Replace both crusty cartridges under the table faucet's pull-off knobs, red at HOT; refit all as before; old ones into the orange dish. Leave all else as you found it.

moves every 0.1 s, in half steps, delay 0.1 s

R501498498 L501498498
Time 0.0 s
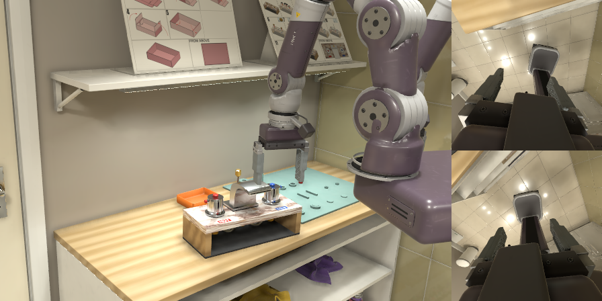C517 R611592539500600500596500529094e639475518 L535595517499600501595500530094e555476494

B503500503
B512501510
R502500501 B525502519
B536503527
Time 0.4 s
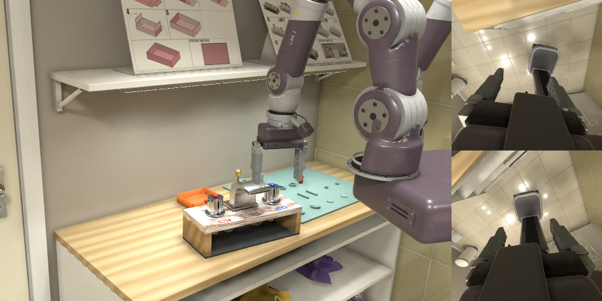C517 R609592540500600501595500531094e637475520 L533595517499600501595500532094e554476496

B545504535
B553505540
B557505544
B558506545
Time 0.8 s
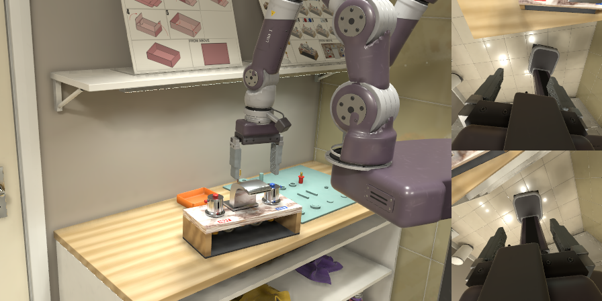C517 R592592558500600500591500541094e624475539 L519595527499600500591500542094e544476506

L503498497 B557506544
B553505541
B546504536
B537504529
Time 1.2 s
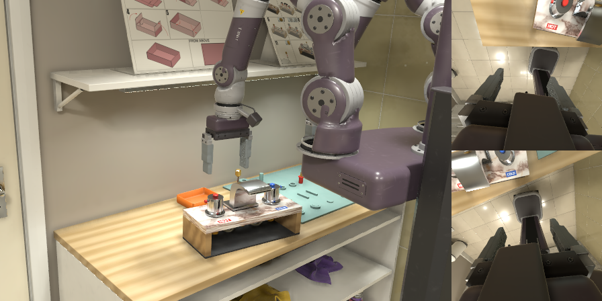C517 R570592575500600500585500553094e605475560 L502596535500600500584500554094e529476517

B527503521
B515501512
hold
hold
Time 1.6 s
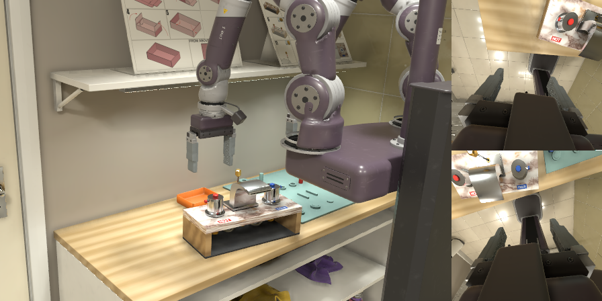C517 R560592581501600500582500558094e594474570 L495596537500600500581500558094e522475521

hold
hold
hold
hold
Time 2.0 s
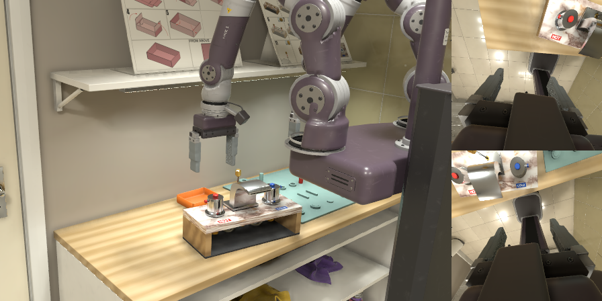C517 R562592580500600500582500557094e594475570 L496595536499600500581500558094e522476521

hold
hold
hold
R504502498 L504502498
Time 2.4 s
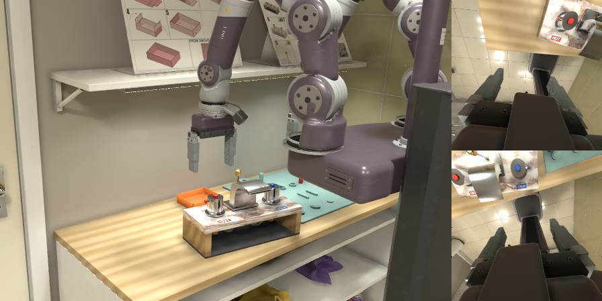C517 R561592581500600500582500557094e594475570 L495595536499600500581500558094e521476521

R503514500e500516500 L503514500e500516500
R502530501e503532500 L502530501e501532498
R502544501e500544500 L502542501e500544500
R503550500e493548502 L503550500e495548503
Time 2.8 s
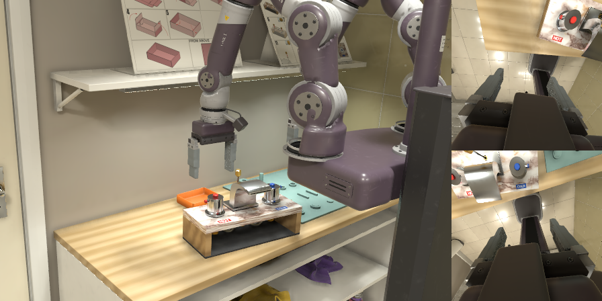C517 R561597581500600500582500557094e593478570 L495601536499600500581500558094e521479522

R501548498e494546500 L501548498e495546503
R501542498e497544500 L501542498e497544500
R503538500e503540500 L503538500e501540498
R503528500e510536498 L503528500e510534495
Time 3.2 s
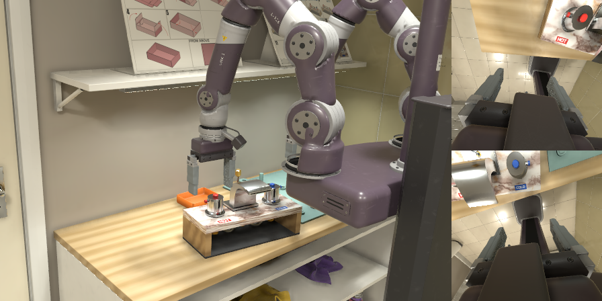C517 R561608581500600500582500557094e592488570 L495611536499600500581500558094e520490522

R503512500e510520498 L504512498e510518495
hold
hold
hold
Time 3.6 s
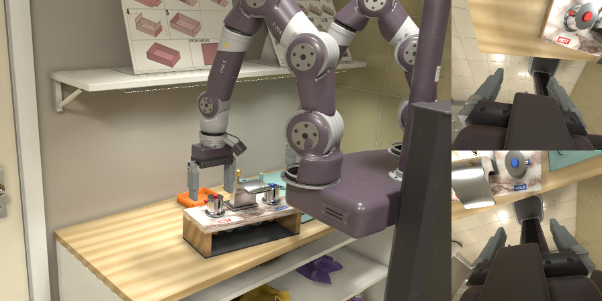C517 R561610581500600500582500557094e594493570 L496614536499600500581500558094e522494521

hold
R491506511500478500500 L502504523500524500500
R479514524500454500474 L504510545500552500474
R468522541500430500500 L504516569500578500500
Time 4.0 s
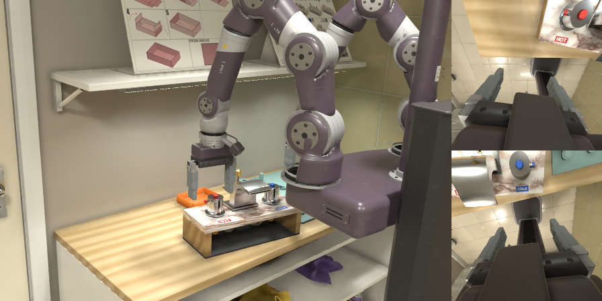C517 R560612582500600500575500567094e593494571 L496615539499600500588500547094e521494523

R457528550500412500500 L503520586500596500500
R455530553500404500500 L503522592500604500500
R455530553500402503500 L505522593501604498500
R453530552500402503500 L506520592501604498500
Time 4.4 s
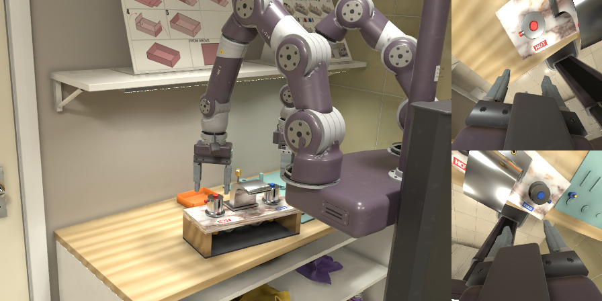C517 R550618593501600499518500598068e584500577 L496619558500600499597500477068e519500534

R456528549502404501500 L507520587503602500500
R465522541502422501500 L506518573503586500500
R474514530502444501500 L503512555503564500500
R487506515502468501500 L502504528503534500500
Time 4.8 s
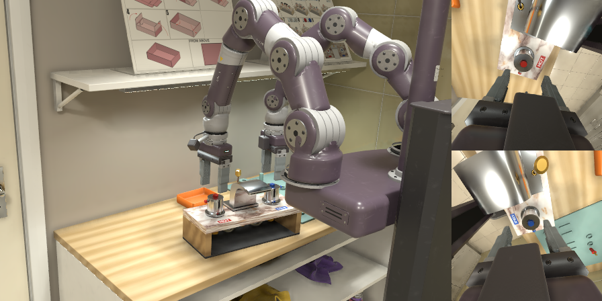C517 R541624603501600499455501589068e577509584 L496624576500600499561499420068e519507546

L502500507
L504498498501502498500
hold
hold
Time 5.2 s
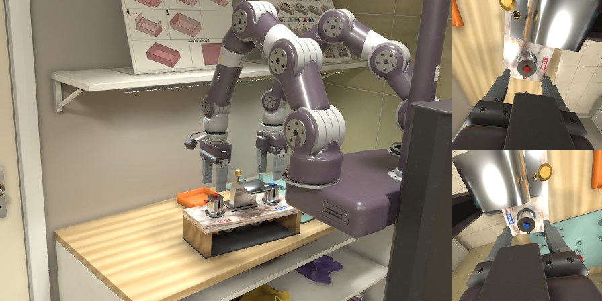C517 R540624605500600500447500585068e575511586 L497624578500600500552500415068e519508548

hold
hold
hold
hold
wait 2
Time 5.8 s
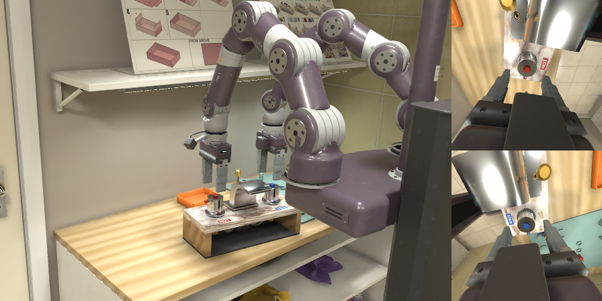C517 R540624605500600500447500585068e575511586 L497624578501600500552500415068e518508548

R504498498 L504498498
hold
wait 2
R506510500 L504508501
R510522501 L510520503500500503500
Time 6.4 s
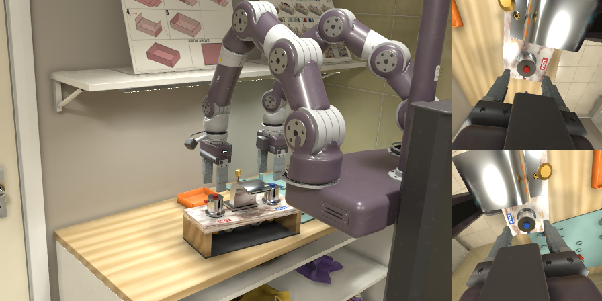C517 R540624605500600500447500585068e576510586 L497624578500600500552500415068e519508548

R514538502 L513536506
R516550503502500501500 L512546508
R510548503 L507544504
R503538500 L503536500
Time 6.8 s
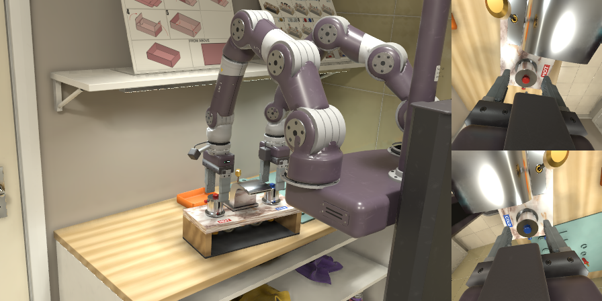C517 R543634605500600500447500585068e573515588 L499633579500600500552500415068e518513553

R503526497 L503526497
R503516497 L503518497
R504508498
hold
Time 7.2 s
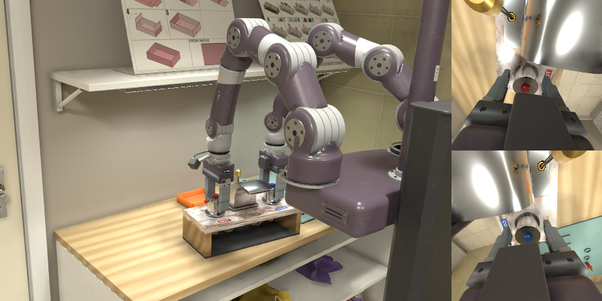C517 R543639605500600500447500585068e570520589 L499639579500600500552500415068e516518555

hold
R501498498500500500460 L503498500500500500460
R501498498500500500460 L501498498500500500460
R501498498500500500460 L501498498500500500460
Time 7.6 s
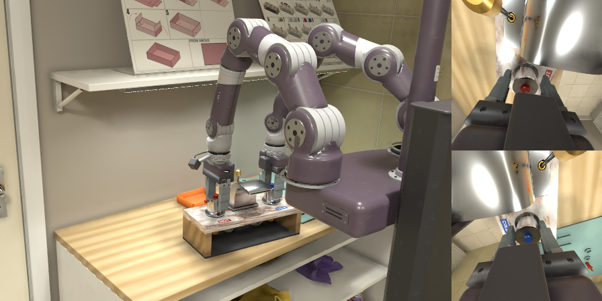C517 R543639605500600500447500585046e570520589 L499639579499600500552500415049e516518555

R503498497500500500490 L503498497500500500490
R503498497500500500490 L503498497500500500490
R503498497500500500490 L503498497500500500490
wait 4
R503504497
R503508497 L503494497
R503510497 L503470497
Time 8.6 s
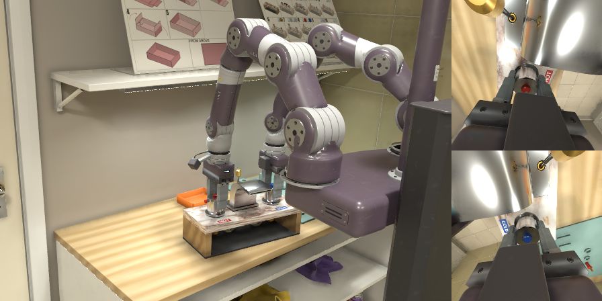C517 R543639605500600500447500585046e570520589 L499639580499600500552500415046e516518555

L501444498
L501442498
R503504497 L500460500
R503474497 L499478502
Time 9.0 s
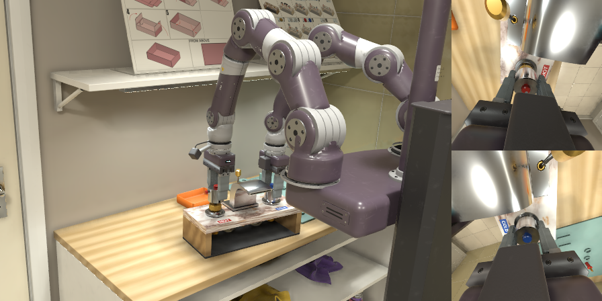C517 R543639605500600500447500585046e570520589 L499630579499600500552501415046e518512552

R503444497
R501432498
R504454498
R503478500
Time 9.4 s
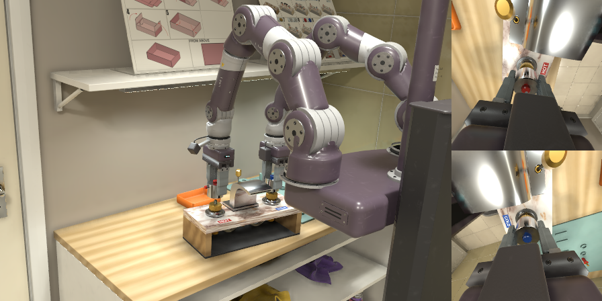C517 R543631605500600500447500585046e574514587 L499628579500600500552500415046e519510551

R499492502
hold
hold
R523498501 L507498485500480500500
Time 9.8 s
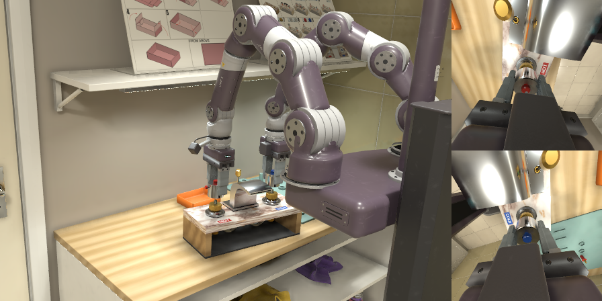C517 R543628605500600500447500585046e575512587 L499628579500600500552500415046e519510551

R547498503 L514498468500458500500
R570506507 L522500450500436500500
R586516510 L523504439499420502500
R589528510 L523512439497412500500
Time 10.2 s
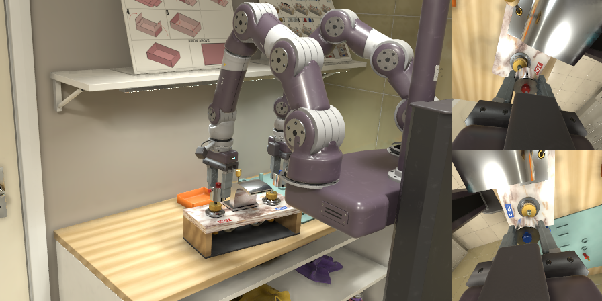C517 R551629606500600500447500585046e579510589 L501628573500600501575501434046e519509548

R583542510 L521520442498410499500
R567560507 L520532446500408500500
R551574504 L519542450499408502500
R530582502e471570546 L514550462497412500500e489518507
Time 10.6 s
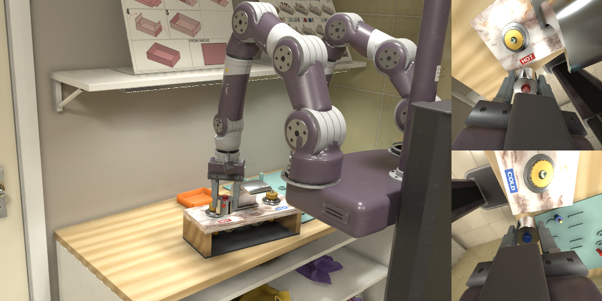C517 R568639608500600500448500585046e582514596 L506633560500600500600500497046e518509545

R510586501e477542527 L511556475500418500500e469550524
R501586498e472584526 L506572487500446500500e459566542
R501580498e474580525 L504586493500478500500e460584544
R501560498 L503586497
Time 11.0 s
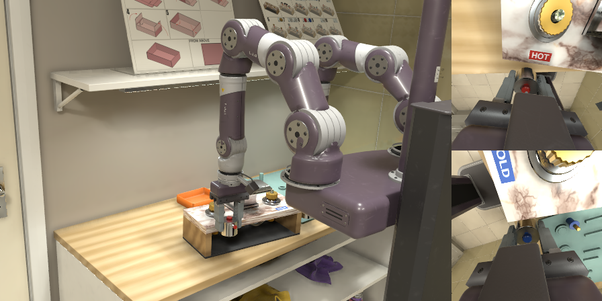C517 R572657609500600500448500585046e576531604 L508647555500600499586500551046e511521551

R501536498 L503576497
R503514497 L503554497
L503534497
L503514500
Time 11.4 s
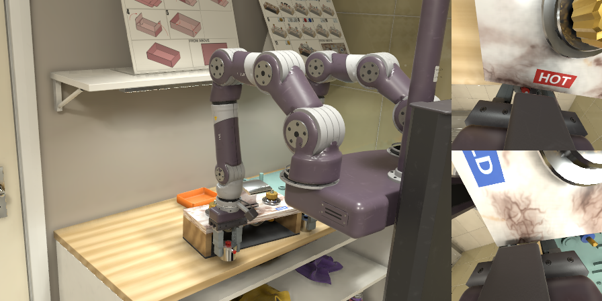C517 R572666609500600500447500585047e574540606 L508664554501600500585500553046e506538556

R501502498 L502502501
hold
hold
L501500498
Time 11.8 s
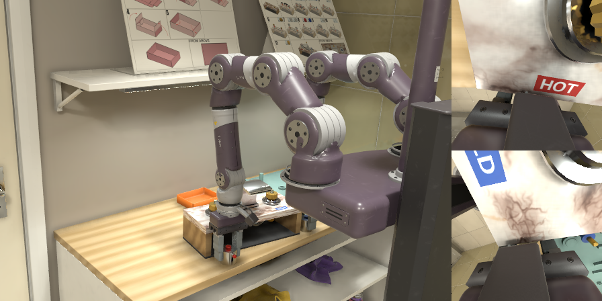C517 R572666608500600500447500585046e574540606 L508666554500600500585500553046e505540557

L501502498
hold
hold
R501498498 L501498498
hold
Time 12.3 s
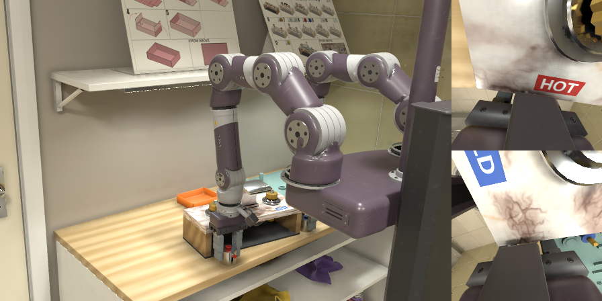C517 R572666608500600500447500585046e574540606 L508666554500600500585500553046e505540557

hold
hold
hold
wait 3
R501498498500500500516 L501498498500500500516
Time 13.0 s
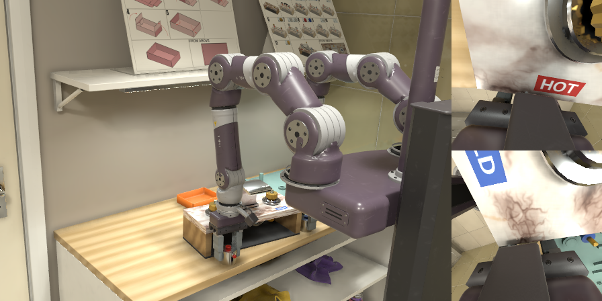C517 R572666608500600500447500585046e574540606 L508666554500600500585500553046e505540557

hold
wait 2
R503498500
R503492500 L503492500
R501482498 L502482501
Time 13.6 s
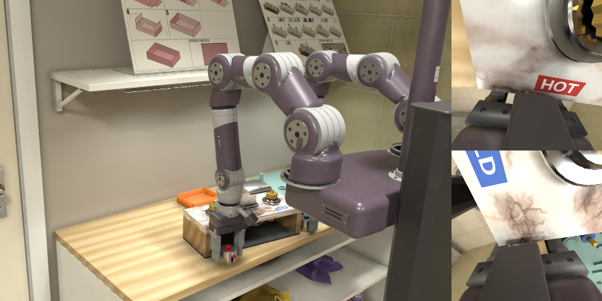C517 R572666608500600500447500585062e574540606 L508666554500600500585500553062e505540557

R501464498499504502500 L501464498500502500500
R503452497499514502500 L504450495500514500500
R506452490500548500500 L508446491500548500500
R509458484500580500500 L510446485500580500500
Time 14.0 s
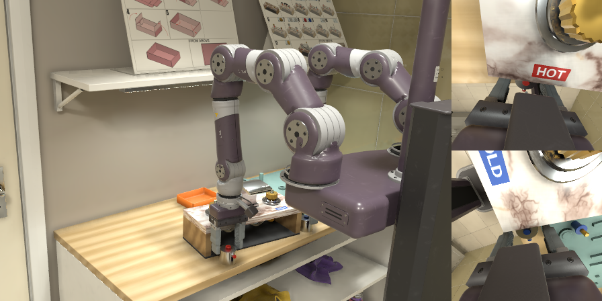C517 R572659608499600500452500588062e575533605 L508659554500600500587500549062e507533555

R507460482500594500500 L509446489500594500500
R507462482498596499500 L505448497500596500500
R503464484498596499500 L498448514500596500500
R496466489499594502500 L492450530501596498500
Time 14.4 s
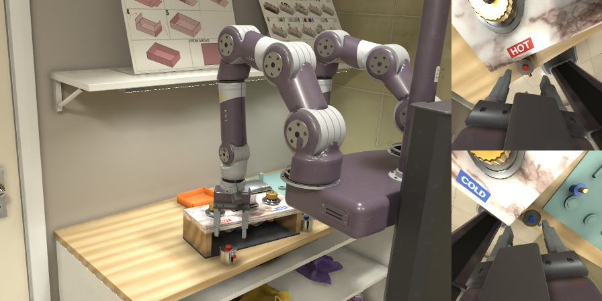C517 R573650605500600501516499599062e578524600 L509647552500600500599500485062e511521550

R485466495499590502500 L488456539500592500500e525466490
R477468499500588500500 L486462541500588500500
R465466507500590500500 L484466544498590499500
R465470504498594499500 L480472546500594497500
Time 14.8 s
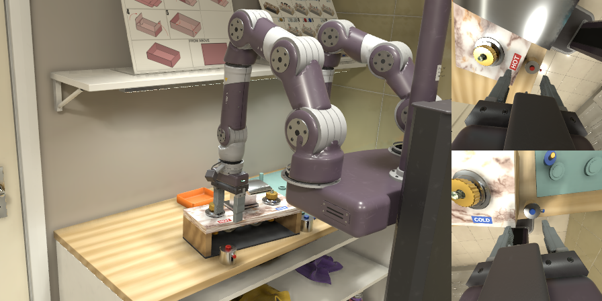C517 R571643603500600501576500565062e577517597 L507637560499600500565501424062e516512549

R462470504501594498500e525488461 L481478547501596498500e510496501
R459470505501594498500 L485486545503596500485
R467474501501598496500 L488488542503596500500
R463476503501600498500 L484488544503594500500
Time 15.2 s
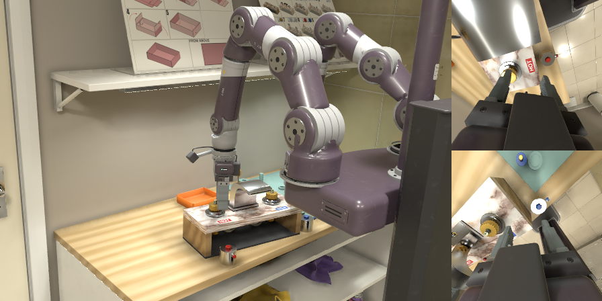C517 R562637604499600500600501500062e576512594 L503633571500600500498500400061e518511550

R462488502500598500500 L486496538500578500500
R462492502500596500485 L488498529500558500500
R464492499499596502500 L494498516500532500500
R466492497499596502500 L500498503502510501500
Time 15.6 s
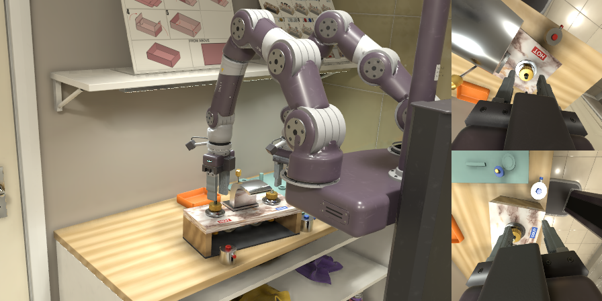C517 R554634605501600500573500432057e574512591 L499632579500600499443500418047e518513552

R466492497500596500500
R466492497502594501500
R472494499502580501500 L501498498500500500500
R479496500500560500500
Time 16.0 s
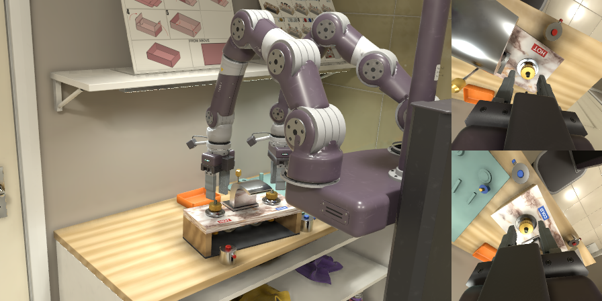C517 R546632605501600500509500400047e572513589 L499631579500600500439500421047e518513553

R489496501500532500500
L503498500
hold
hold
